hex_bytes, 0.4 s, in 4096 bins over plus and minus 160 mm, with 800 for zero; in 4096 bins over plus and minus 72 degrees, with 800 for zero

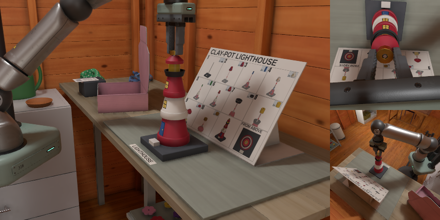R 28 94 879, 0 100 0, -58 0 81, 27. Base. Camera 392, 0 29 96, 100 -1 0

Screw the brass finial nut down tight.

80280C8037F47FAD019ED800800800
